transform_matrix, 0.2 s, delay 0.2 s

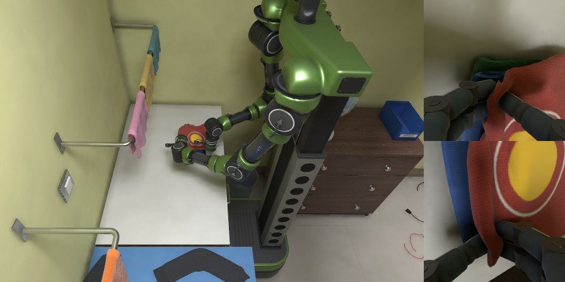R 300 -200 844, 8 -57 -82, -3 -82 57, 3, tips 0 -12 143, 12 8 146, -12 8 146. L 429 -198 840, -7 -50 -86, 6 -86 50, 2, tips 0 12 144, 12 -6 147, -12 -8 145. Base. Camera 355 887 2075, -5 -68 -73, -100 2 5
right matrix: 0.996 -0.034 0.081 0.300 0.019 -0.821 -0.571 -0.200 0.086 0.570 -0.817 0.844; gripper: 0.003; thumb: 0.000 -0.012 0.143; index: 0.012 0.008 0.146; middle: -0.012 0.008 0.146
left matrix: 0.996 0.058 -0.067 0.429 0.017 -0.865 -0.502 -0.198 -0.087 0.499 -0.862 0.840; gripper: 0.002; thumb: 0.000 0.012 0.144; index: 0.012 -0.006 0.147; middle: -0.012 -0.008 0.145
base: 0.000 0.000 0.000

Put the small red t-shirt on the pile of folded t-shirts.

right matrix: 0.996 -0.034 0.081 0.300 0.018 -0.821 -0.570 -0.200 0.086 0.569 -0.818 0.844; gripper: 0.042; thumb: 0.000 -0.032 0.146; index: 0.012 0.028 0.146; middle: -0.012 0.027 0.146
left matrix: 0.996 0.056 -0.067 0.429 0.014 -0.864 -0.503 -0.198 -0.086 0.500 -0.862 0.840; gripper: 0.044; thumb: 0.000 0.029 0.146; index: 0.012 -0.033 0.146; middle: -0.012 -0.032 0.146
